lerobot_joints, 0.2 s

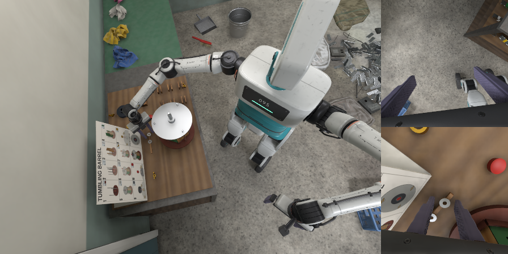R joints 74 59 -88 57 -82 75 -87, 514 -490 34, 2 14 -99, -99 14 0, 44. L joints -34 132 32 107 120 -72 36, 428 311 240, 0 0 -100, 0 -100 0, 128. Torso joints 391. Base. Camera 618 91 1163, -25 -32 -91, -65 76 -10
{"right_j1.pos": 73.8, "right_j2.pos": 58.9, "right_j3.pos": -88.2, "right_j4.pos": 56.8, "right_j5.pos": -81.8, "right_j6.pos": 74.6, "right_j7.pos": -86.6, "right_grip.pos": 34, "left_j1.pos": -34.1, "left_j2.pos": 131.8, "left_j3.pos": 31.6, "left_j4.pos": 107.4, "left_j5.pos": 120.3, "left_j6.pos": -71.8, "left_j7.pos": 35.8, "left_grip.pos": 100, "t1.pos": 391.1, "forward.pos": 0.0, "left.pos": 0.0, "turn_left.pos": 0.0}

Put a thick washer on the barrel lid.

{"right_j1.pos": 73.8, "right_j2.pos": 58.9, "right_j3.pos": -88.2, "right_j4.pos": 56.9, "right_j5.pos": -81.9, "right_j6.pos": 74.6, "right_j7.pos": -86.5, "right_grip.pos": 3, "left_j1.pos": -34.1, "left_j2.pos": 131.7, "left_j3.pos": 31.6, "left_j4.pos": 107.4, "left_j5.pos": 120.3, "left_j6.pos": -71.8, "left_j7.pos": 35.8, "left_grip.pos": 100, "t1.pos": 391.1, "forward.pos": 0.0, "left.pos": 0.0, "turn_left.pos": 0.0}
